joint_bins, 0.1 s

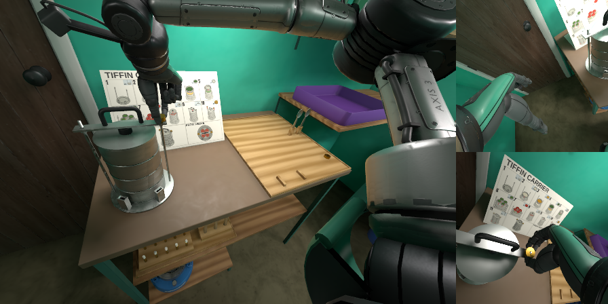R joints 143 38 -113 106 85 -86 92, 541 -137 245, -1 1 -100, 88 -47 -2, 17, tips 14 31 124, 25 62 125, 6 63 125, -10 40 62, -21 40 55. L joints 81 62 -32 125 73 -106 47, 458 244 282, 0 0 -100, -100 0 0, 96, tips 15 12 123, 21 -106 124, 4 -106 125, -13 -107 122, -28 -104 102. Torso joints 184. Base. Head -35 29. Camera 162 -52 440, 60 -50 -62, -56 -82 12

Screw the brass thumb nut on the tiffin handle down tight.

125 113 126 110 140 109 160 7 128 126 129 128 130 129 128 129 129 128 128 127 128 128 128 128 128 128 128 128 128 128 255 128 128 128 128 128 128 128 128 128 128 128 128 128 128 128 128 128 128 128 128 128
